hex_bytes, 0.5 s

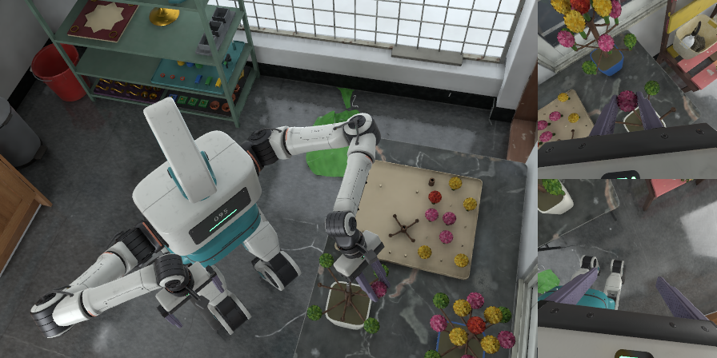R -372 1342 425, 0 100 0, -77 0 -64, 128. L 103 1397 464, 35 86 -36, -71 -1 -71, 40. Base. Camera 1671, -12 85 51, 99 14 0

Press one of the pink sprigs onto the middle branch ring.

8008008008008008000007D37F7855800800800C41800800800
